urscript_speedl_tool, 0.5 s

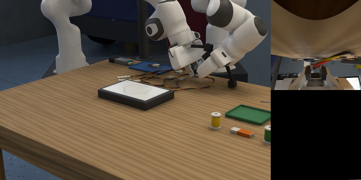R 206 482 1614, 35 91 -25, -58 0 -82, 23. L 238 482 1592, -60 69 40, -55 0 -83, 20. Camera 520, -1 32 95, 100 3 0

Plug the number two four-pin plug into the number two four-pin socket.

speedl(in_tool([0.006, 0.000, 0.000, 0.01, 0.02, -0.05]), a=5) # right
rq_move(255) # right
speedl(in_tool([-0.005, 0.002, 0.004, 0.00, 0.00, 0.00]), a=5) # left
rq_move(255) # left
